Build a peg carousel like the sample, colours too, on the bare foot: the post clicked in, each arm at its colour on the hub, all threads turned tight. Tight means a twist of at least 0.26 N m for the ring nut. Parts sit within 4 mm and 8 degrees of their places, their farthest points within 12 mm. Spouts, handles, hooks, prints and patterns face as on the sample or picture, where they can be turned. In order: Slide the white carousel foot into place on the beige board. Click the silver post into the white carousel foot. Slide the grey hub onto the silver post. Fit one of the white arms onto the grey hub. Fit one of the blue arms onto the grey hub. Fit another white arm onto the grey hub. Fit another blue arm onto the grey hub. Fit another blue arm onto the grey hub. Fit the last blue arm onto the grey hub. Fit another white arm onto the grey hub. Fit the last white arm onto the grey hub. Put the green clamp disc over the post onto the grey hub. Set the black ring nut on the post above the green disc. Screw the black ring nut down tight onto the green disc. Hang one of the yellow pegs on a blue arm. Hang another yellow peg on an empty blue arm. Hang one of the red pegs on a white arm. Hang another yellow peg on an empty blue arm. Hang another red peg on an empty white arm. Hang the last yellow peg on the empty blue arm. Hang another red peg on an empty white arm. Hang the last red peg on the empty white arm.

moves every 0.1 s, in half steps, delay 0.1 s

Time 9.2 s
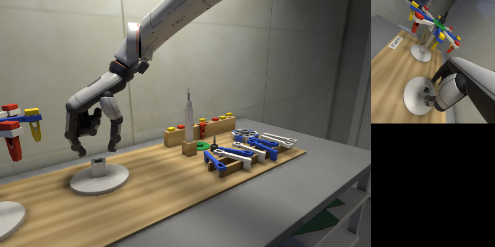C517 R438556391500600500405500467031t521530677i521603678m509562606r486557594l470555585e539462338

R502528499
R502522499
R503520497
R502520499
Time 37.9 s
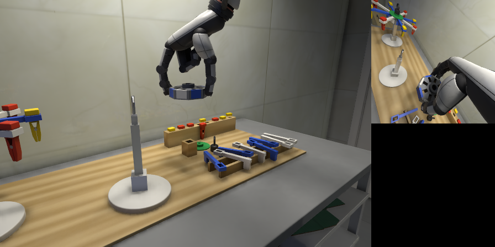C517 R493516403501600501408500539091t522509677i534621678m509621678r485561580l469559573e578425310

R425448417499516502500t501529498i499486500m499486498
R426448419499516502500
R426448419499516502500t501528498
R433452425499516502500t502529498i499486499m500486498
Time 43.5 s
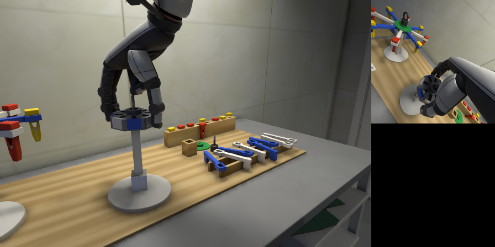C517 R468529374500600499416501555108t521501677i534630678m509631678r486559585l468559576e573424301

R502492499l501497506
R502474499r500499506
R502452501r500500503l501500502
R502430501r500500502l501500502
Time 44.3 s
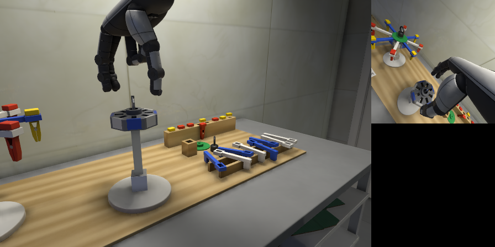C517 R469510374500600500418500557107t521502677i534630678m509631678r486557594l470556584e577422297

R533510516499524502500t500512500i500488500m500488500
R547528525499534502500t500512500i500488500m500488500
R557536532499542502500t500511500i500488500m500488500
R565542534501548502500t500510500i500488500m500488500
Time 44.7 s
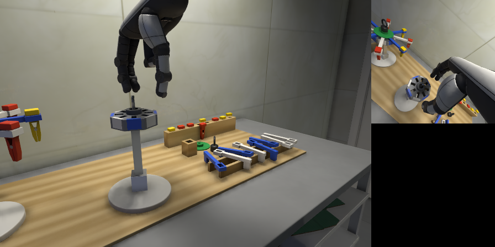C517 R478515380497600499434499575078t522517677i534615678m509616678r486557594l470556584e581422295

R569546535501552502500t500510500i500488500m500488500
R571548536501554502500t500509500i500488500m500488500
R573548537504554501500t500509500i500488500m500488500
R574548539504554501500t500509500i500488500m500487500
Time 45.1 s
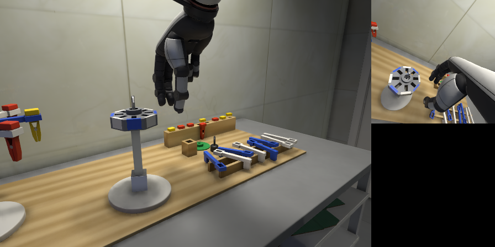C517 R492526388494600501469498595050t521528677i534599678m509600678r486557594l470556584e582421295

R572548538504554501500t500510500i500488500m500487500
R572548538504556501500t500510500i500494500m500494500
R572550538504556499500t500511500i500495500m500495500
R572548538504556499500t500502499i499497499m500497499
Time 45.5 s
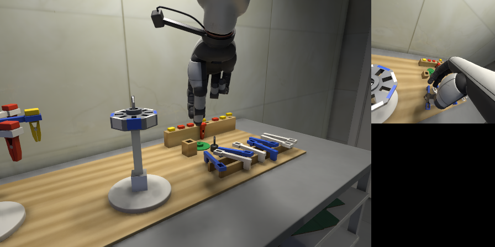C517 R507536397492600505510496599026t522541677i534588678m509589678r486557594l470556584e579422299

R573550537504556499500t501512497i498491498m499491497r500500497l501500498
R569548535504552499500t500503500i499500500m500499500r500499500l500500501
R562544531504548499500t500507499i500498499m500498499r500500499l501500500
R553536526502542499500t499495501i501504501m500504501r500500501l500500501
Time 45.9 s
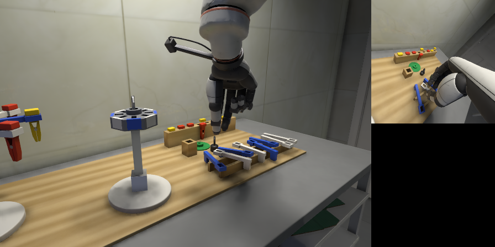C517 R523547405494599510550494586014t522549675i533584677m509584677r486557593l470556584e573425306

R540526520503532497500t499499501
R526526512503520497500r500500501
R513528506502508499500
R506528502
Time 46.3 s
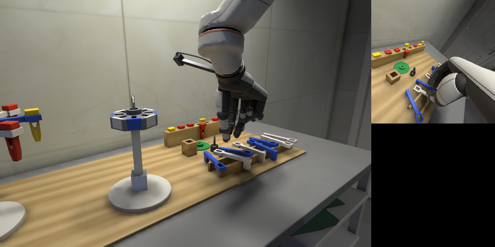C517 R527553408496599512561493579019t521546677i533586678m509586677r486557594l469555584e568428312

R504524499500502500500
R501512498
R501504498
hold
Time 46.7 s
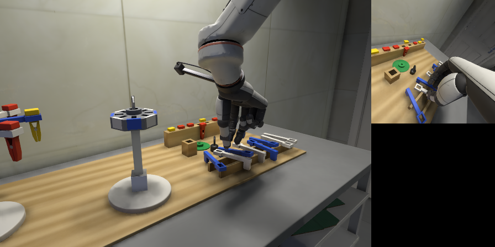C517 R527556408496599512561493579018t521547677i533586678m509587677r486557594l469556584e567429313

hold
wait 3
R502514499
R501530498
R501536498
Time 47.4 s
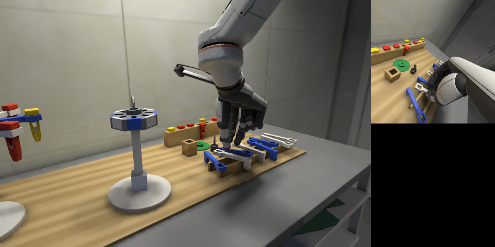C517 R527560408496599512561493579018t521547677i533586678m509587677r486557594l469556584e565430315

R502530499
R502526499
R502522499
R502510499
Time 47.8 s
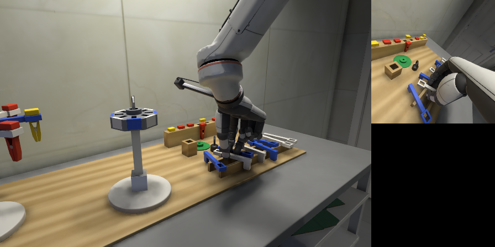C517 R527566408496599512561493579018t521547677i533586678m509587677r486557594l469556584e563432318

hold
hold
Rt500503500i500498500m500498500
Rt500506500i500495500m500496500
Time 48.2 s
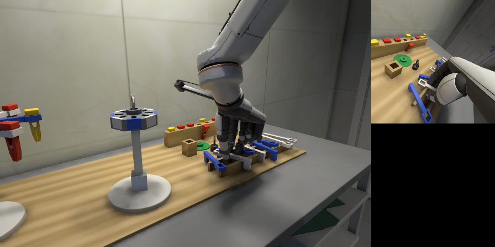C517 R527566408496599512561493579018t521547677i534586678m509586677r486557594l469556584e563432318

hold
Rt500504500i500494500m500496501
Rt500500499i500498499m500501500
Rt501508497i499495498m500497498r500501498l501500499
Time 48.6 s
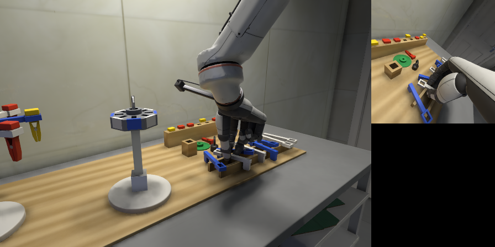C517 R527566408496599512561493579009t521552677i534582679m509582678r486557594l469556584e563432318

Rt502516495i498493497m500494497r500500496l501501496
Rt502520493i498490496m500491496r500500496
Rr500500496l501501496
Ri498489496r500500496l501501497
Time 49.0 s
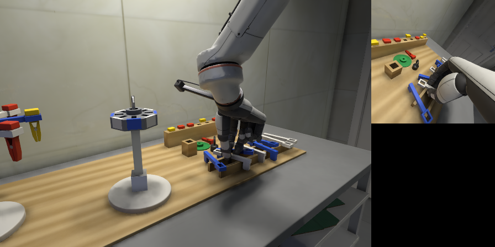C517 R527566408496599512561493579006t522555675i534582678m509582677r486557589l470557580e563432318

Rm499491496r500501496l501501497
Rr500501496l500501497
Rr500501496l500501497
R502496501
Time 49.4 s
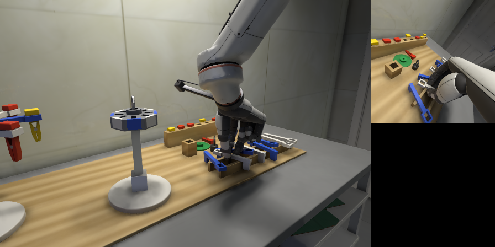C517 R527566408496599512561493579006t522555675i534582678m509582677r486558584l470558576e563432318

R502478501t502517494r499501496l500501497
R500454500
R497430497
R489418495i498490497r500502499l500500499
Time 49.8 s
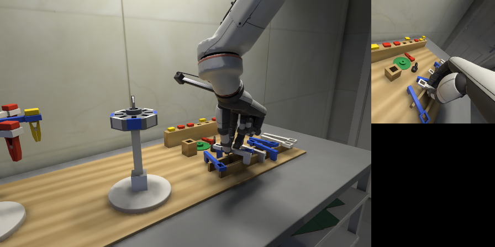C517 R527558408496599512561493579006t522555676i534582678m509582677r486559580l469559573e566430314

R471412491
R453416488
R432416482
R418422475
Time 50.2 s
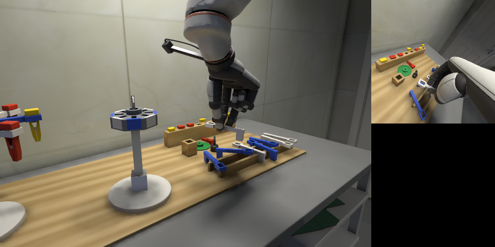C517 R517539405496599512561493579006t522555676i533582678m509582677r486560580l469559572e568427308

R406424474500498500500
R404426473
R408428474
R408428474
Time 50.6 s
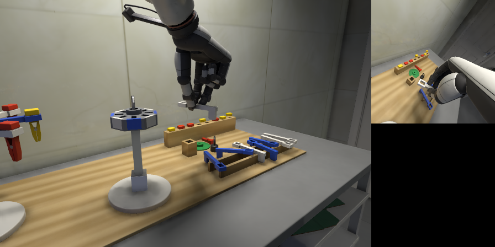C517 R497523400497599513561492579006t522555676i533582678m509582677r486560580l469559572e563428306

R404430473
R402434472
R396444471500496500500
R394456470
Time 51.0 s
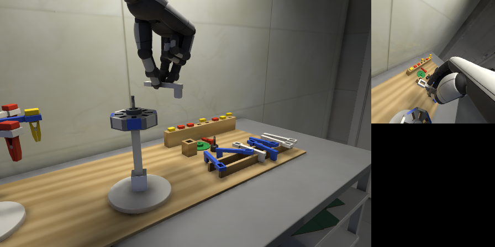C517 R476509394497599512560492579006t522555676i533582678m509582677r486560580l469559572e551434307

R395470468499496502500
R399480469499494502500
R420492476
R444504483
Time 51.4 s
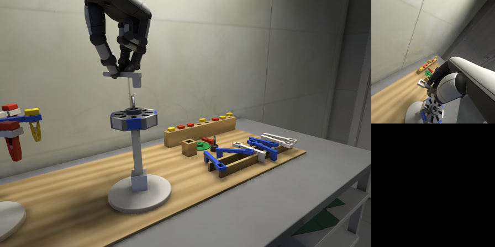C517 R455505387497599512558492581006t522555676i533582678m509582677r486560580l469559572e536445309

R473524494499498502500
R490540497
R501540498
R501528498
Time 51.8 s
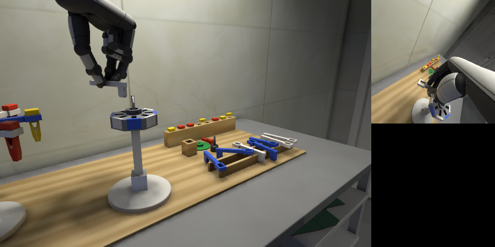C517 R450512387497599512558492581006t522555676i533582678m509582677r486560580l469559572e533448310

R502512499
hold
hold
hold
